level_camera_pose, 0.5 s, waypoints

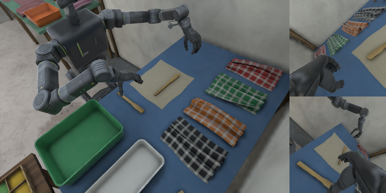R -153 617 547, 7 99 -8, 67 1 74, 96, tips 15 -12 123, 21 106 124, 4 106 125, -13 107 122, -28 104 102. L 207 638 832, 0 100 0, -65 0 76, 35, tips 15 -22 125, 21 -71 126, 4 -71 125, -12 -72 122, -27 -74 109. Base. Camera 740, -9 79 61, 99 12 0
R462654387507599492567501574096t500500500i500500500m500500500r500500500l500500500 L552660458500600500435500576035t500500500i500500500m500500500r500500500l500500500 B500500500

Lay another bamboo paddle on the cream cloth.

R456652385500600500569500572096 Li500501500m500501500l500501500
